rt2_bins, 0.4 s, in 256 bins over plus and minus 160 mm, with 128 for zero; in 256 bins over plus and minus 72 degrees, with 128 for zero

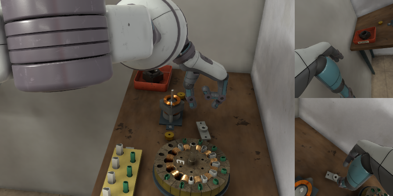R 867 -246 111, -1 -1 -100, 89 -46 0, 24, tips 21 27 153, 22 87 154, 9 54 93. L 642 263 138, 0 0 -100, -100 0 0, 119, tips 21 14 152, 30 -130 154, 6 -130 154. Base. Camera 377 -862 652, 37 74 -56, 89 -45 0

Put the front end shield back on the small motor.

0 129 126 114 128 128 137 208 128 127 128 128 130 128 128 128 128 128 128 128 128 128 128 0 128 128 128 128 128 128 128 128 128 128 128 128
